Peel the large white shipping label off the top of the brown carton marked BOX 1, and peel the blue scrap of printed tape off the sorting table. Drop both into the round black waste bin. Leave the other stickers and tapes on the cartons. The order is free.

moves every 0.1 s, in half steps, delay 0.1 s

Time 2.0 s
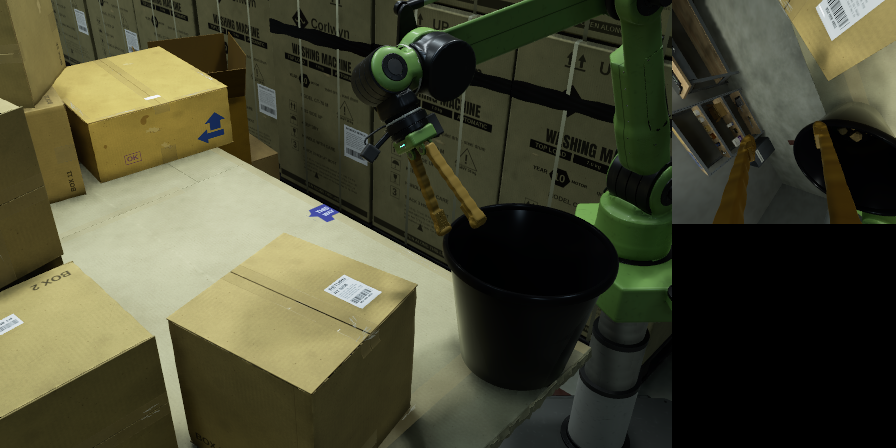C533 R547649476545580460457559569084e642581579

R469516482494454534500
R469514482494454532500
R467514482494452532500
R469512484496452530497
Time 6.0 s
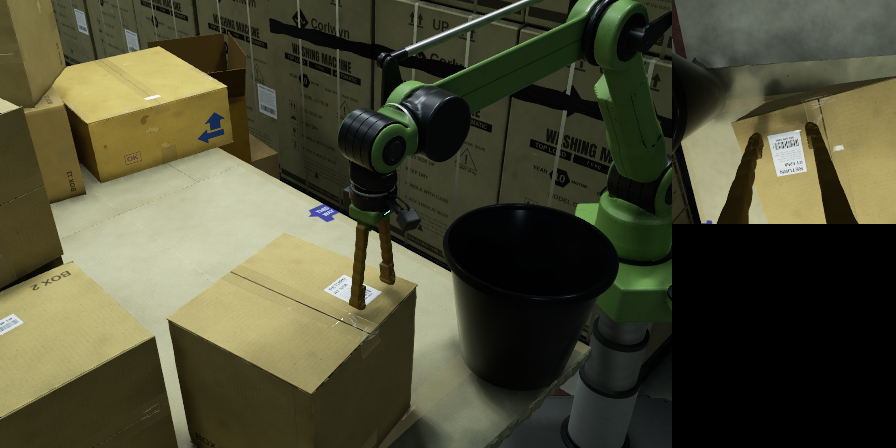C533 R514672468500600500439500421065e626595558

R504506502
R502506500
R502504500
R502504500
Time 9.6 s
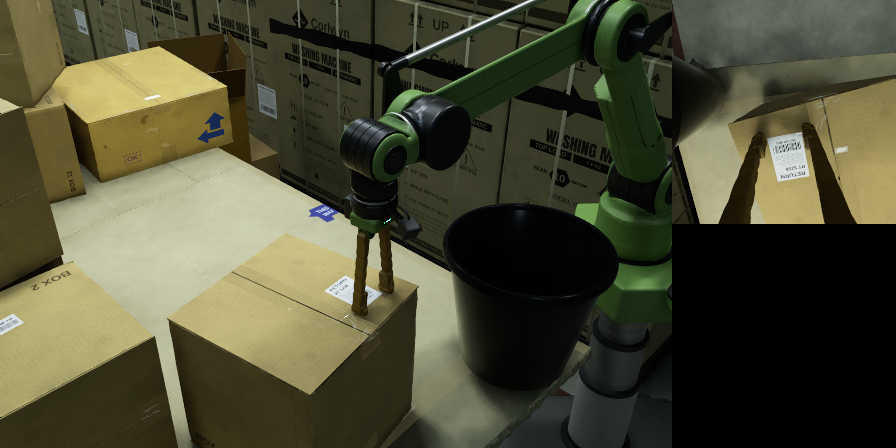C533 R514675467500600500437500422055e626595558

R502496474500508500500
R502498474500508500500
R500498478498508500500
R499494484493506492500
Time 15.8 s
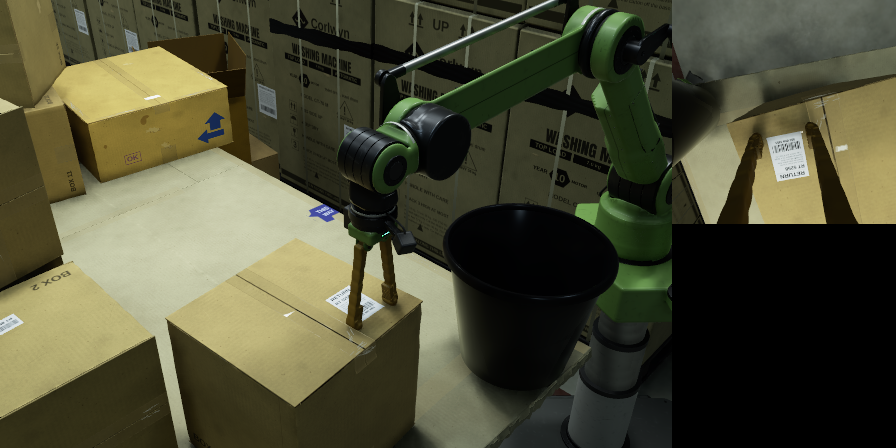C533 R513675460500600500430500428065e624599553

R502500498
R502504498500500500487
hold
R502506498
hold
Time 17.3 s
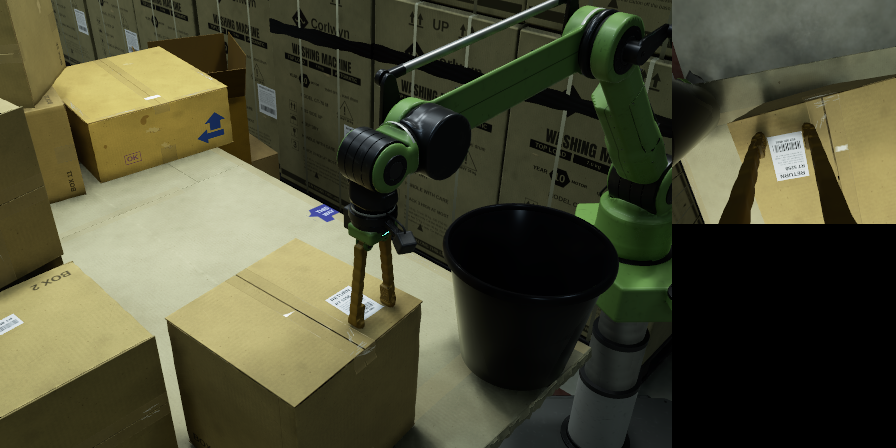C533 R513675460500600500430500428055e623599553

R502498500496500496500
R502498500491500493500
R502496500489500489500
R500492500489500487500
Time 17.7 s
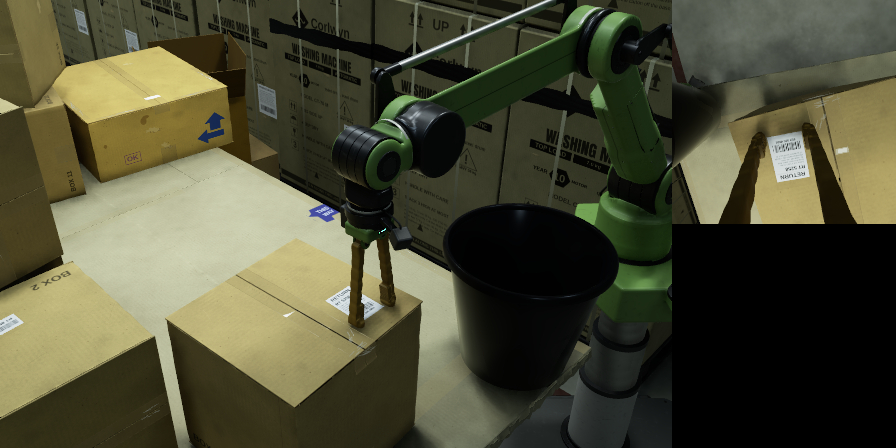C533 R513675460504600496430500428055e623599554

R500488502487500485500
R500488502485500485500
R500488502483500485500
R500490502483500483500
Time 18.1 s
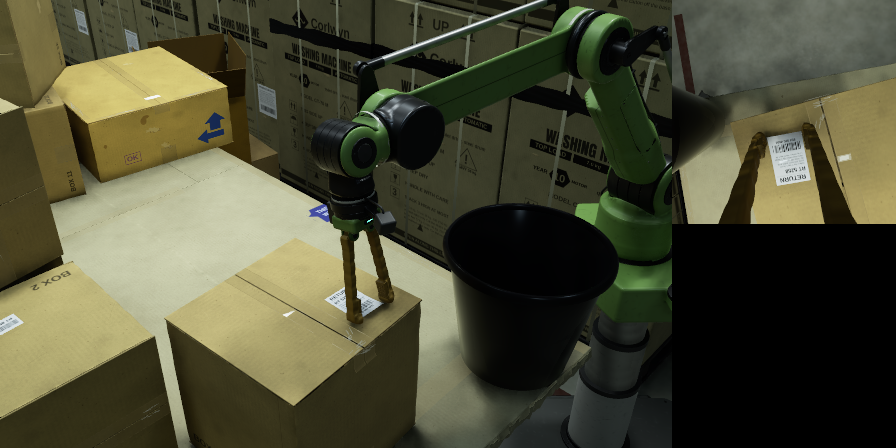C533 R513674460515598485430500428055e620600556

R500490502485500483500
R500490502485500483500
R500490502485500483500
R500490504485500483500
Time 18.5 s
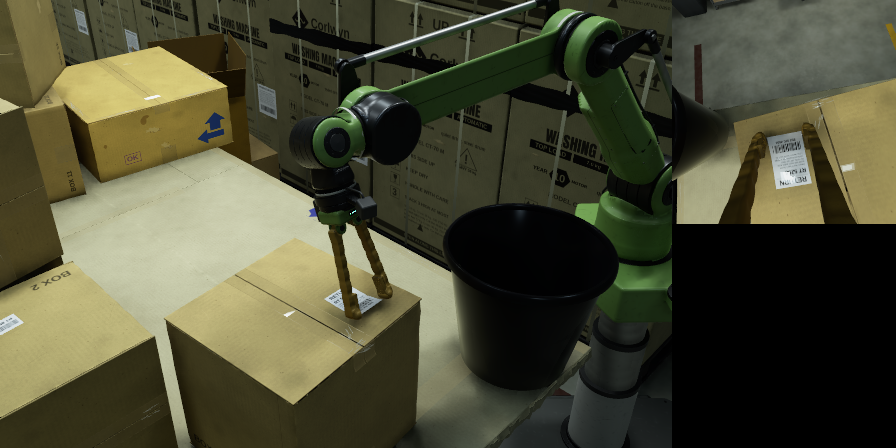C533 R512672460527592474430500428055e616601558

R498490504485500483500
R498490502485500485500
R498492502485500485500
R500492502487500487500
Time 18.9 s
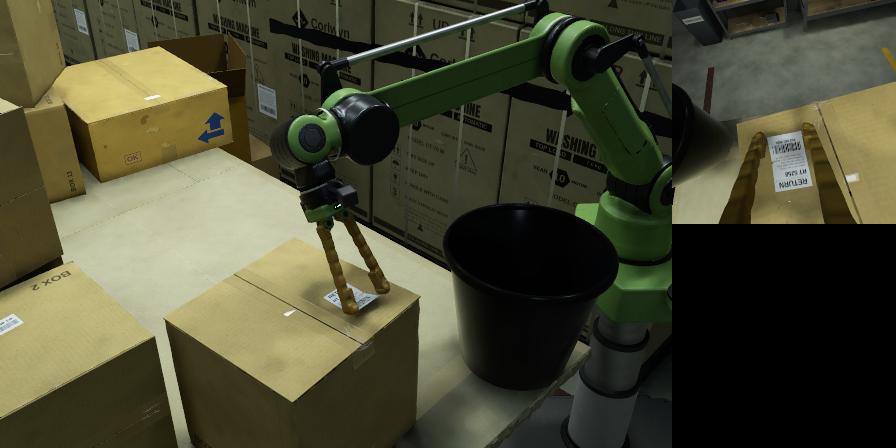C533 R512671461538585463431500428054e611604560

R500494502493500492500
hold
R504498498500500500500
hold
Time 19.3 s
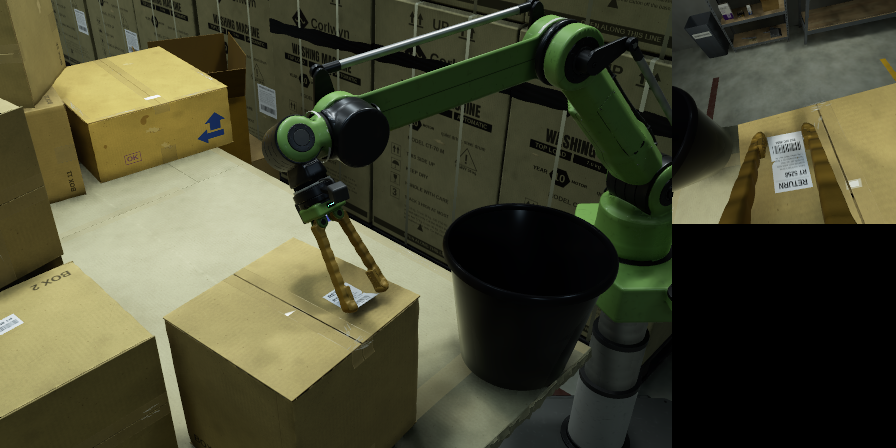C533 R511670461542581459431500428054e609605561

hold
R504498498496500494500
R506500498489500489500
R504498498485500487500
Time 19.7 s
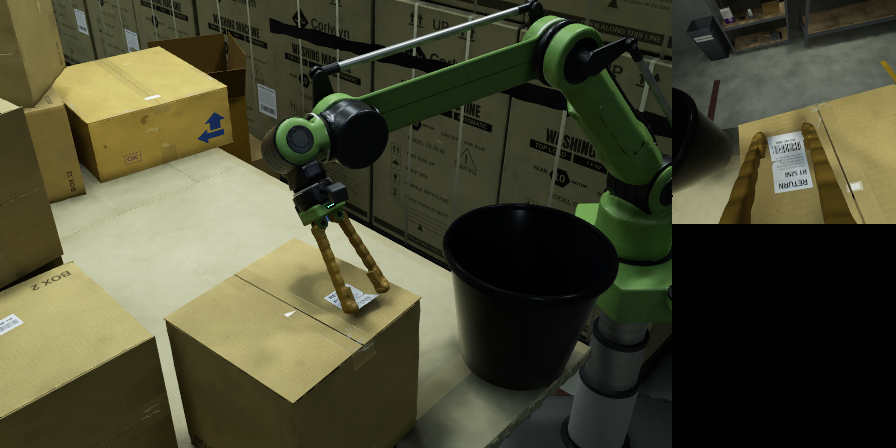C533 R512670461544579457431500428054e608605561

R504496500485500485500
R502496500483500481500
R500494502481500481500
R498492502481500481500
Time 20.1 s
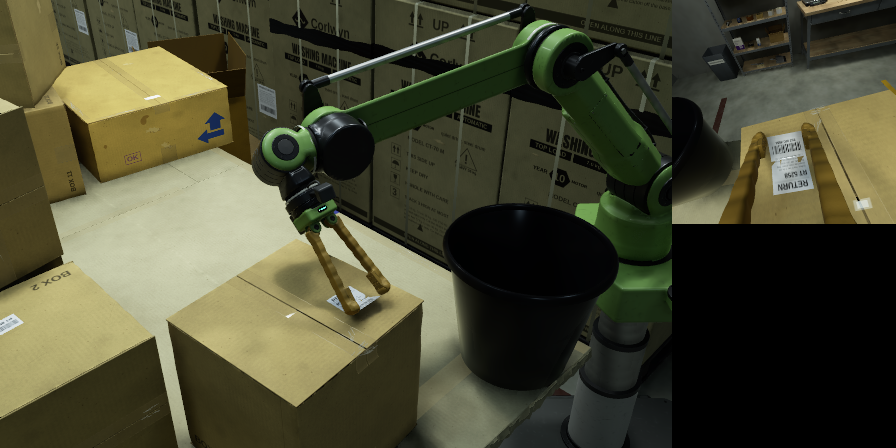C533 R512670461554566448430500428054e605608562

R500492502481500481500
R498494502480500479500
R498494502483500481500
R500494502487500487500
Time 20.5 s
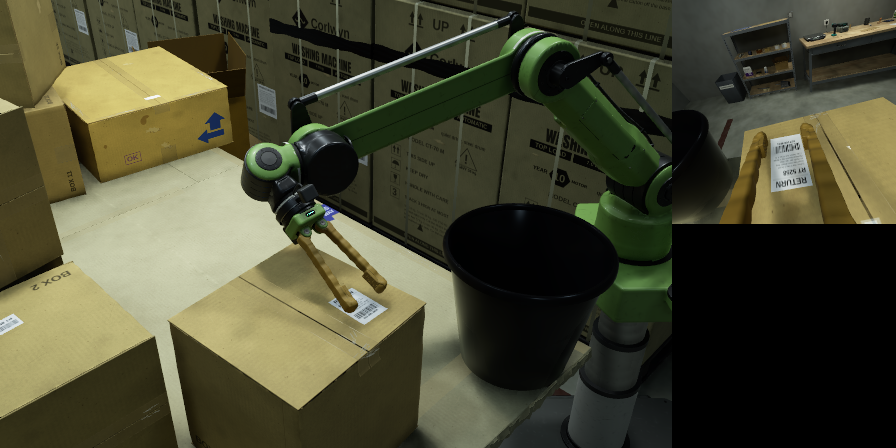C533 R511669461562550440430500428051e600612563

hold
R502496500498500498500
R502498500
hold
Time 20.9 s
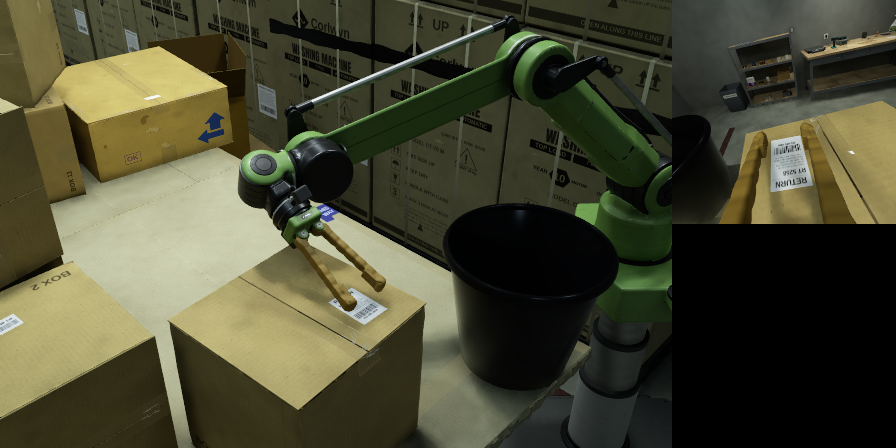C533 R511669461564544437430500428051e598613564

R504494502500500500514
R504486500
R504484498507500508500
R508494493522500525500
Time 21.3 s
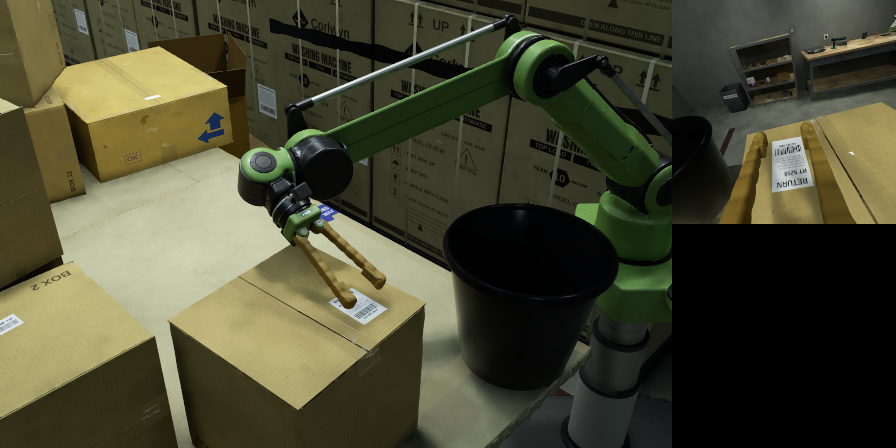C533 R511667462564545438430500428053e598613564

R511500491535500538500
R512502493541500541500
R510504493543500543500
R510504493541500543500
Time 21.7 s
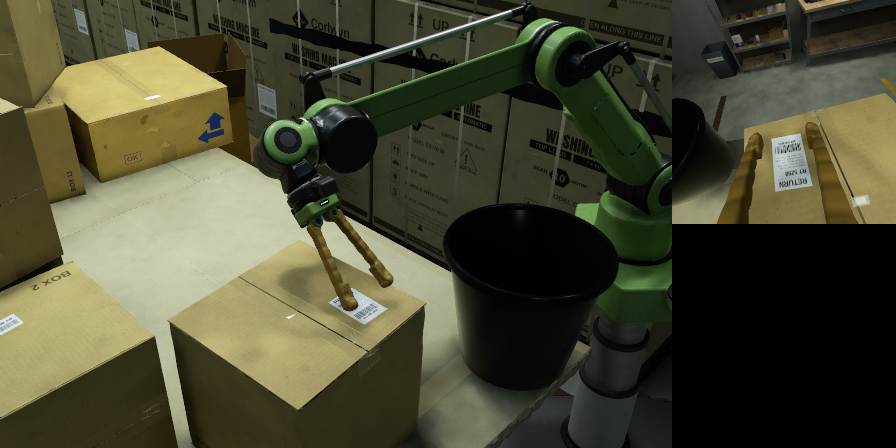C533 R512668460548574453431500428065e606607562

R512502493541502543500
R510502493541502543500
R510502493541500543500
R508502493541500543500
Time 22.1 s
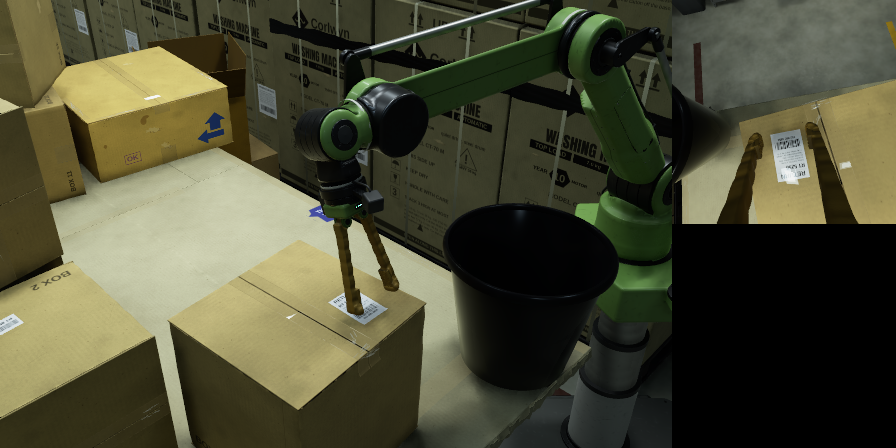C533 R514669459521596480430500428065e617600558

R508500495535500538500
R506498496520500521500
R502498500
hold
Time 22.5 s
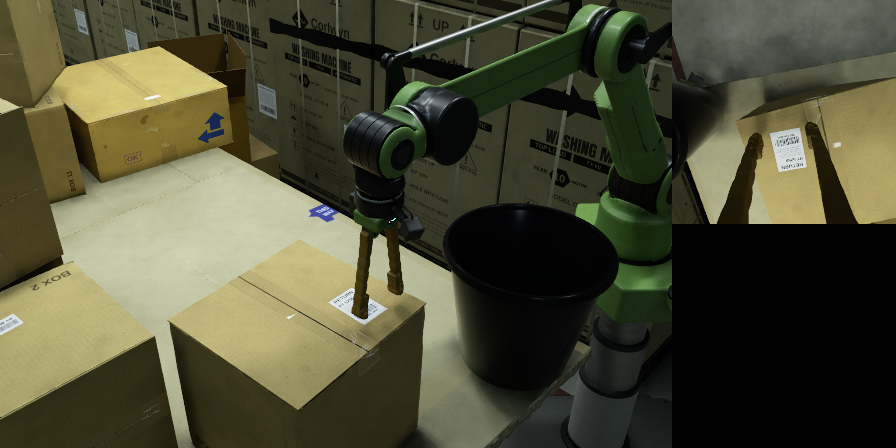C533 R515669458500600500431500428065e625598553

hold
hold
hold
R502500500
hold
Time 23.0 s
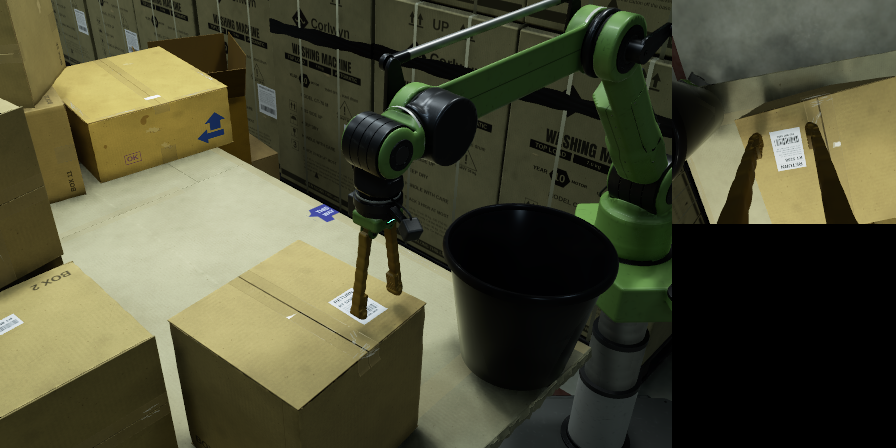C533 R515669458500600500431500428065e625598553

hold
hold
R504498500
R504502500
R502508498
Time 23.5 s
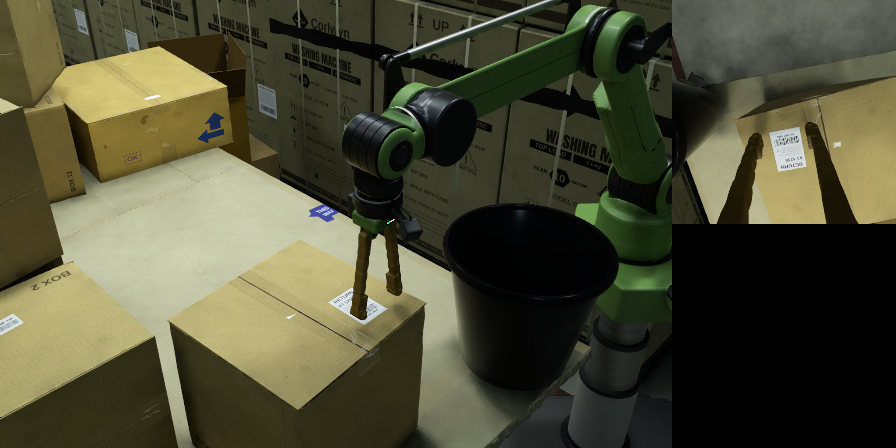C533 R515669458500600500431500428065e624598553

R500510498
R500508500
R502508502
R502508500
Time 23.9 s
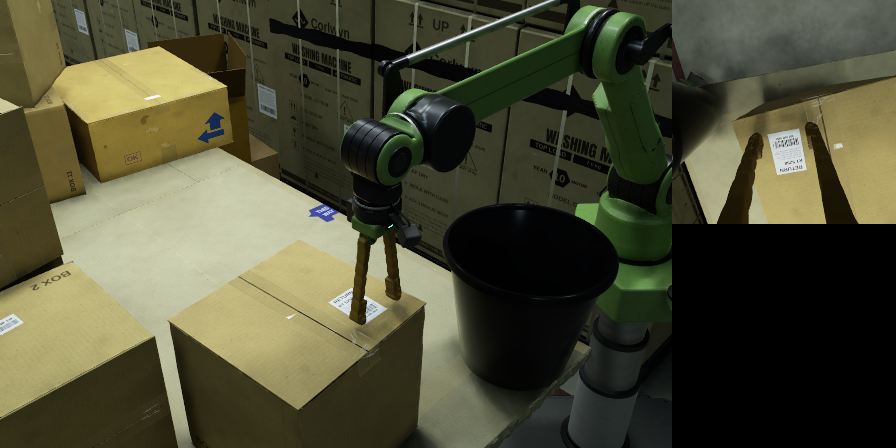C533 R514672458500600500431500428065e624599553

R500510498
R502510500
R502508500
R502504500
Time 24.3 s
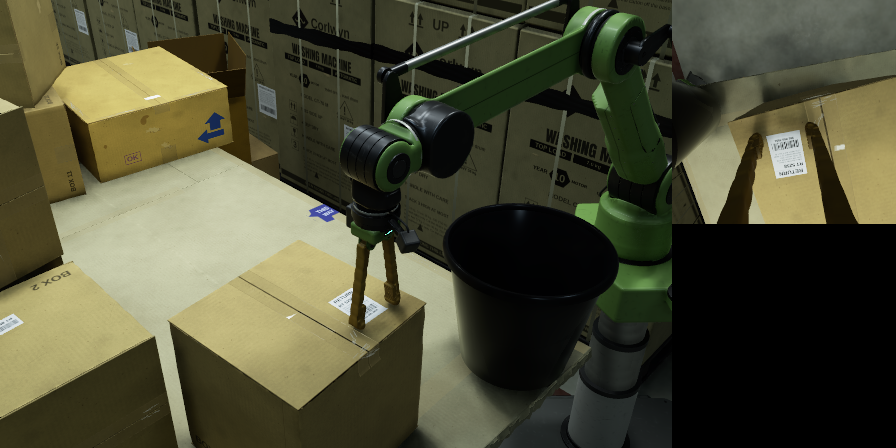C533 R514674458500600500431500428065e624599552

R502504500
R504504500
R504504500
R502498500
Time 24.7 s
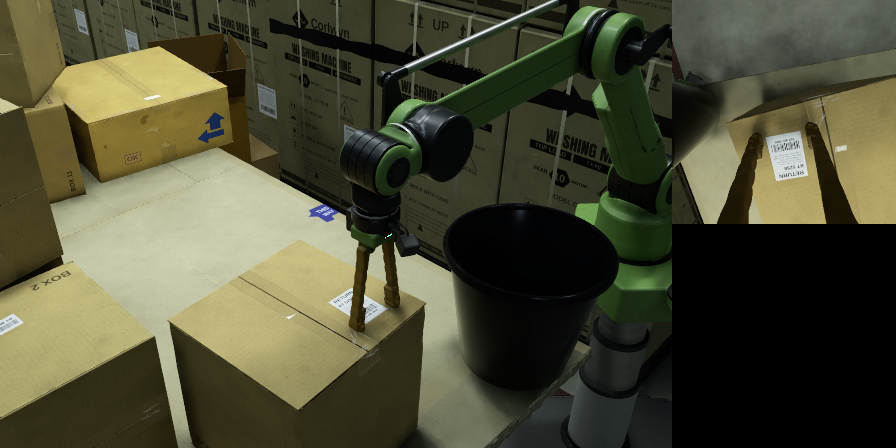C533 R514675458500600500431500428065e624599552

hold
hold
R504498500
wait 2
R504500498
R504502498
R504504498500502500490
R502506498500502500490
R502506498500500500490
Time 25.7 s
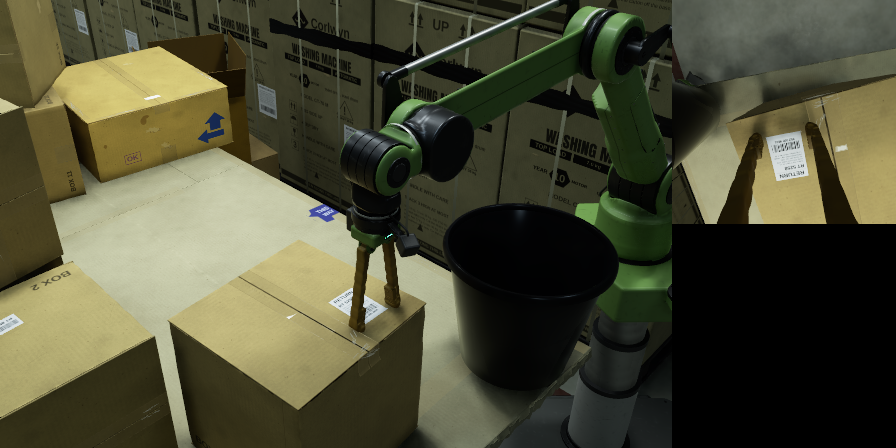C533 R514675458500600500430500428065e624599552

hold
R502506498500500500494
R502506498500500500493
hold
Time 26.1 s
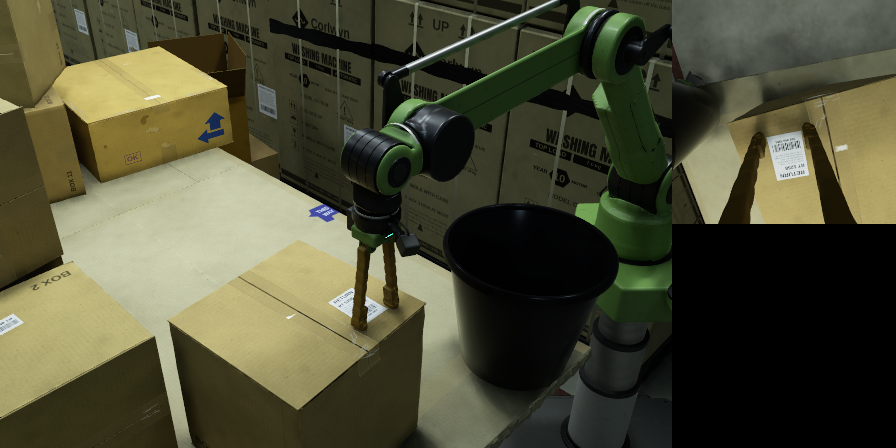C533 R514675458500600500430500428056e624599552

hold
hold
R502508498500500500506
hold
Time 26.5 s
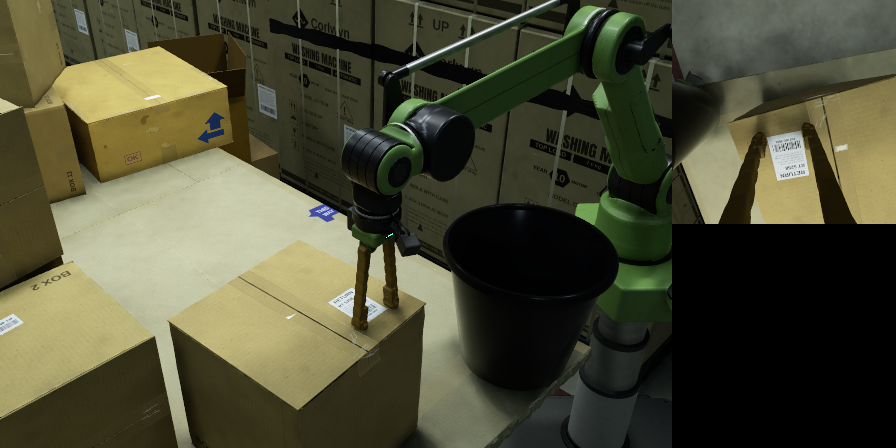C533 R514675458500600500430500428054e624599552

hold
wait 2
R502496498496500494500
R500494498489500489500
R500490500485500483500
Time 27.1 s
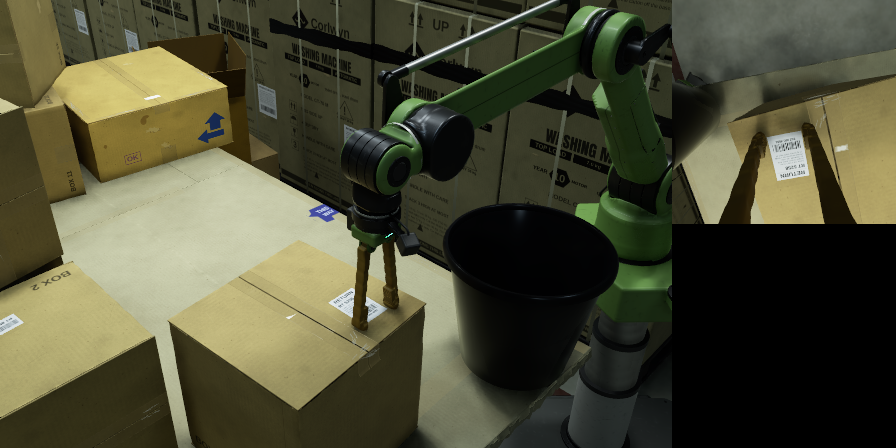C533 R514675458501600499430500428054e624599553

R500486502481500481500
R500486502480500479500
R500486502478500479500
R500486502478500479500
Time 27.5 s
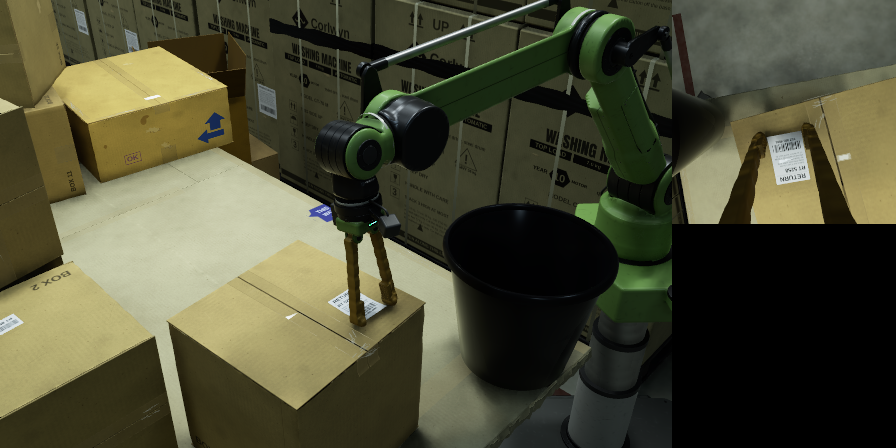C533 R514673458515598485430500428054e619600555

R500488504478500479500
R498488504480500479500
R496488504480500477500
R496490504478500477500
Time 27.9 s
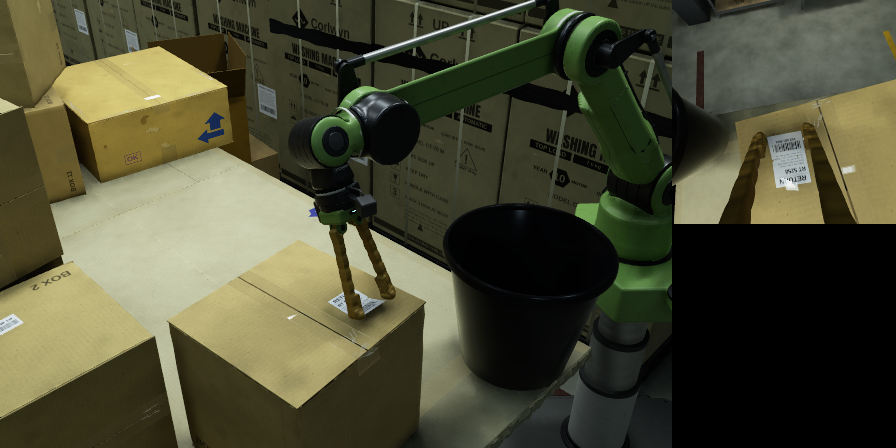C533 R513671459530591470430500428054e615602558

R498490504480500479500
R498490504481500481500
R496492504480500479500
R496492506480500479500
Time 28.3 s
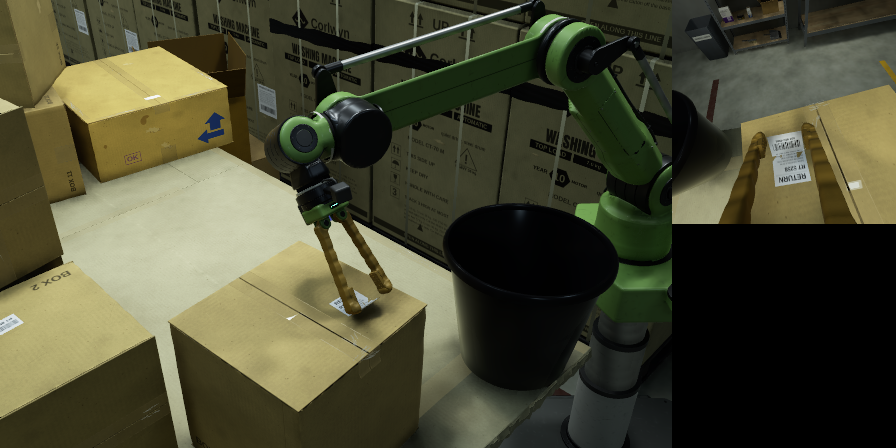C533 R512669460544579457430500428054e609605561

R494494506480500479500
R496494506480500479500
R496494504478500479500
R496494504479500481500
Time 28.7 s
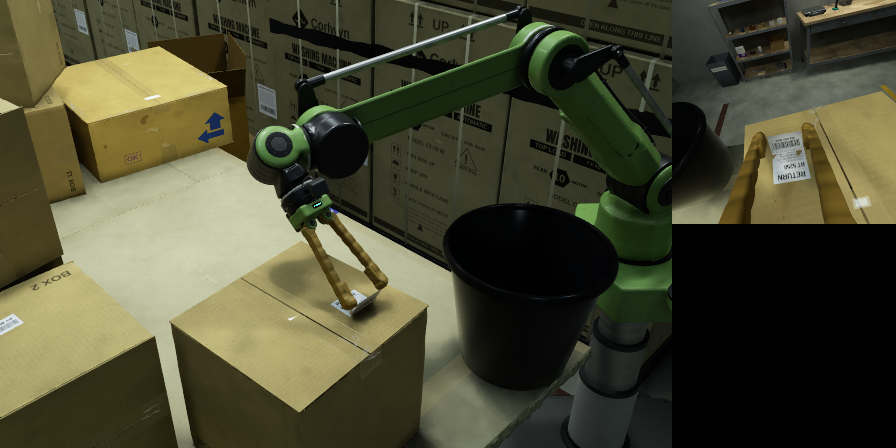C533 R511668461556562446430500428054e603609563

R496494506481500481492
R494494506480500479500
R494494506480500479500
R496494504483500481500
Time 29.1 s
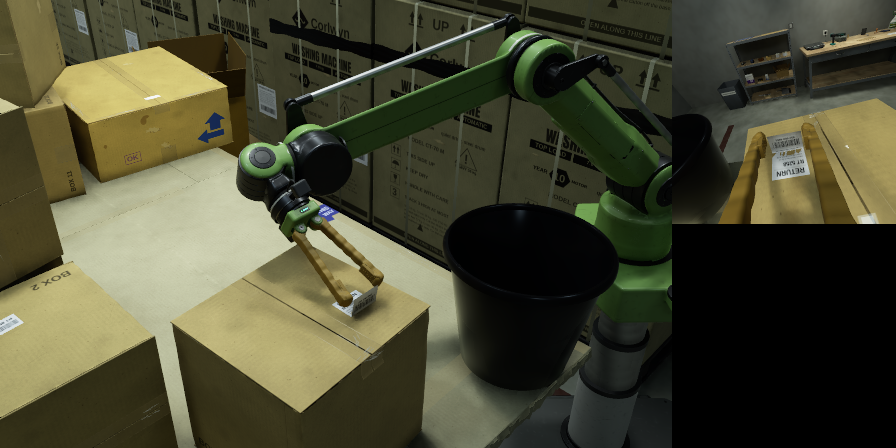C533 R510667463564544437430500429054e597613564

R498494504485500485504
R498494504487500487500
R498496504489500489500
R500494502489500491504
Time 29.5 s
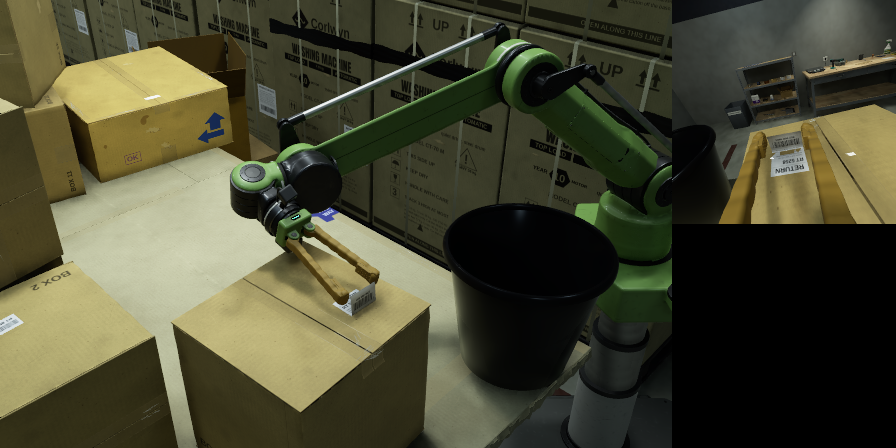C533 R509667464568528433430500429053e593617565

R500494500489500489500
R498492500487500487500
R498490502487500485500
R496488502485500485500
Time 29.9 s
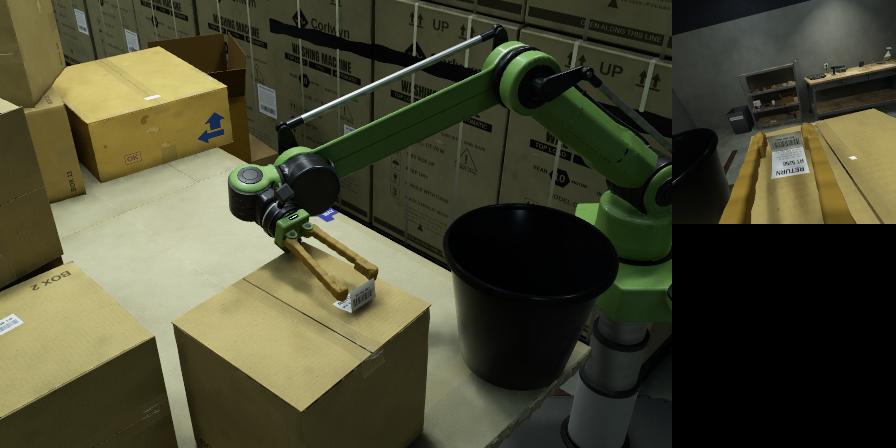C533 R508665464569523432430500429052e592618565

R496488502485500483500
R496486502485500483500
R496484502483500483500
R496484502483500483500
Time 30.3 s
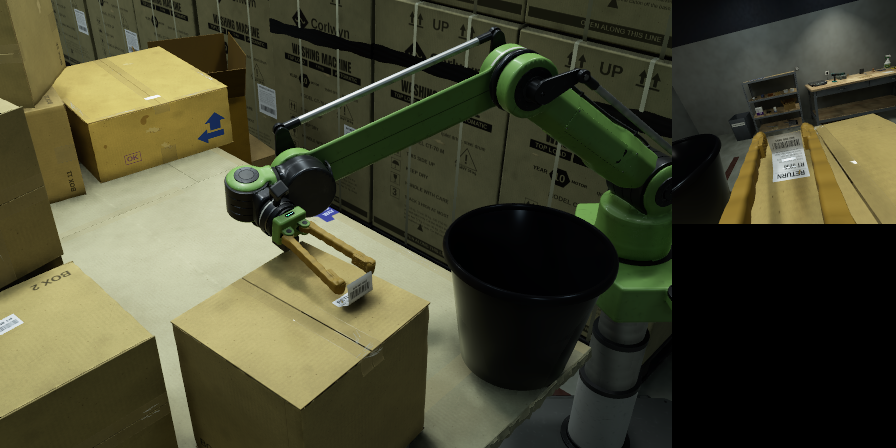C533 R507662465571517431430500428052e591620565

R496486502483500483500
R494484504483500483500
R494484504483500483510
R494484504485502485500
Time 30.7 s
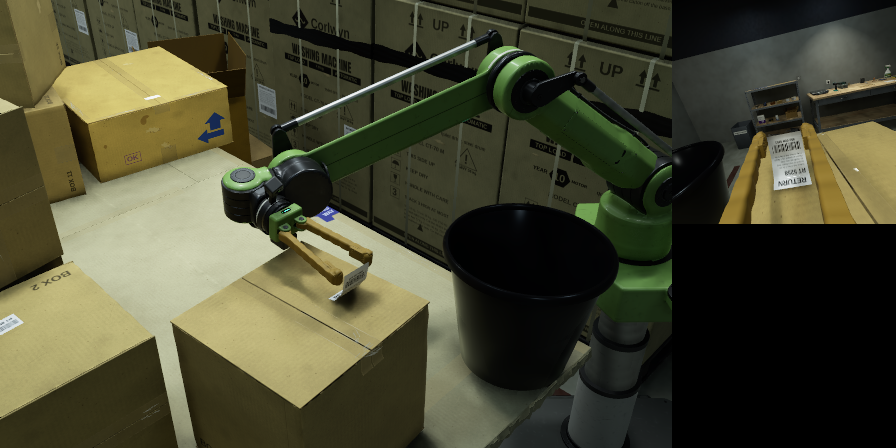C533 R506658466571509431430500428052e590621566

R494484504487502487500
R496480502493500492500
R496476502500500500500
R498474502504502506490
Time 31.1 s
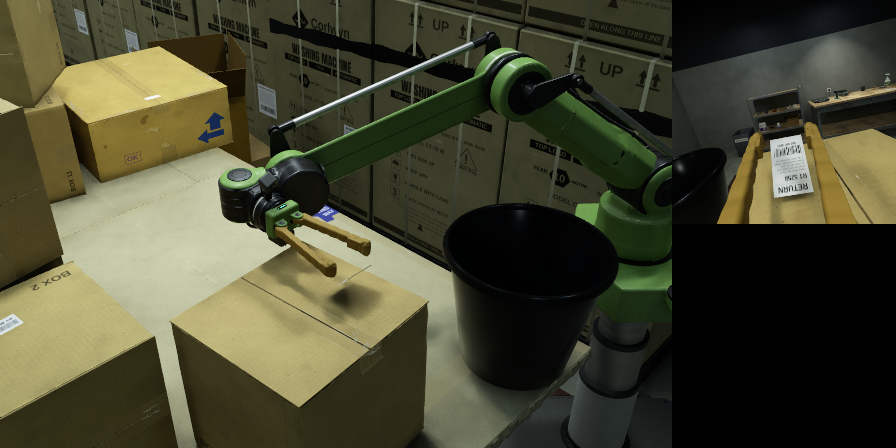C533 R505655467572504430430500428062e589622566

R500474502507502508500
R502484502506500506500
R502494500
hold
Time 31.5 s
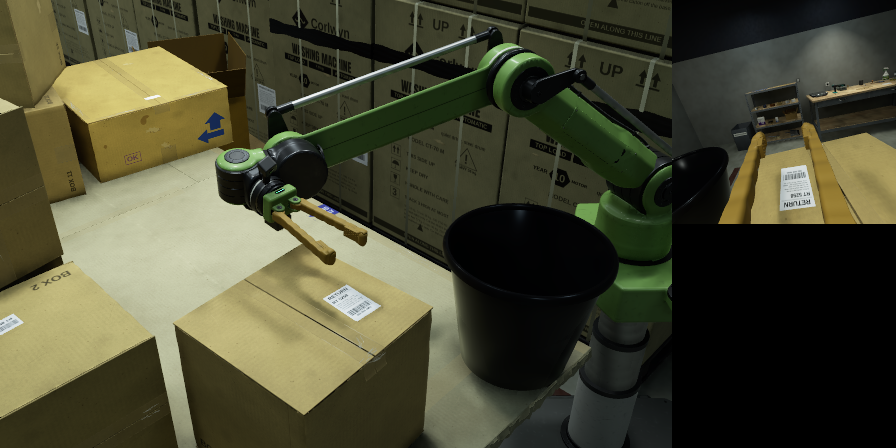C533 R504651468571511430430500429052e590620567

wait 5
R502496500
hold
hold
hold
R507508491515500517513
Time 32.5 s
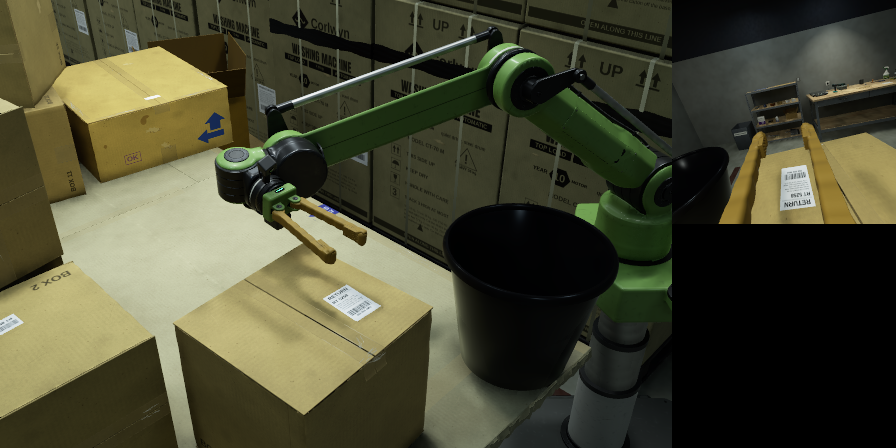C533 R504650468571511430430500429052e590620567

R513520487532502534500
R517522487539502539500
R513524489541502539500
R511526487541502539500
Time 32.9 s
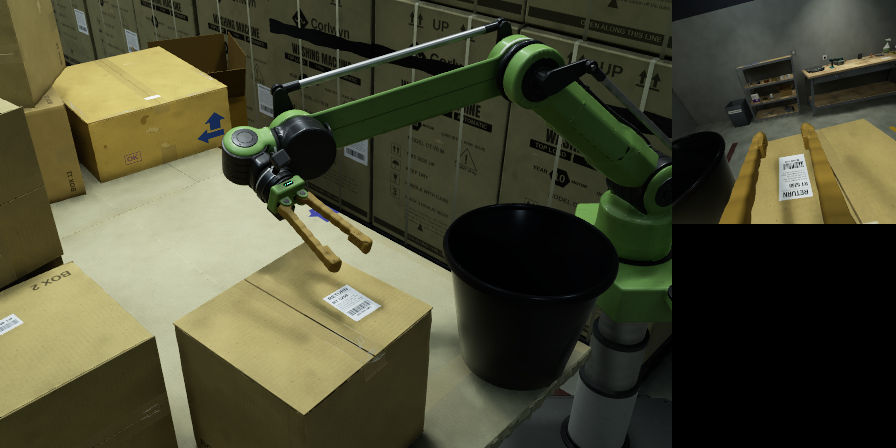C533 R506654466566537434430500429052e595615566

R515524487539500539500
R513524489539500539500
R511524489541502539500
R513522491541502541500
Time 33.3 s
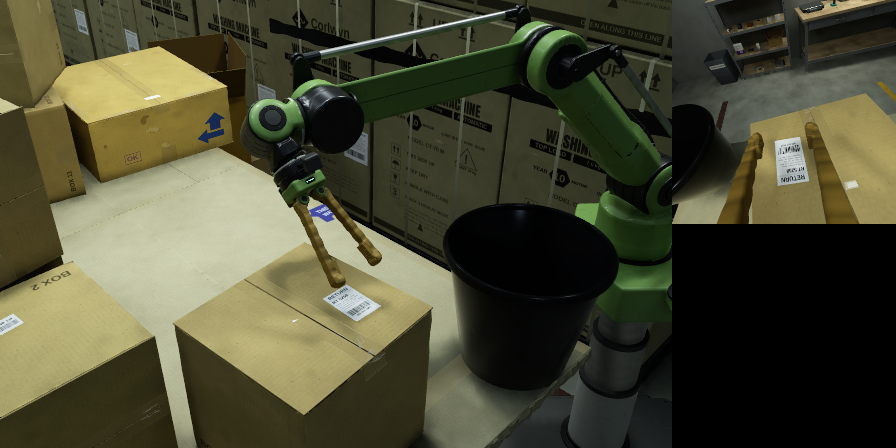C533 R508660463550571451429501429065e604608563

R513522491539502541500
R511520491539502539500
R511520491541502539500
R511520491541500539500
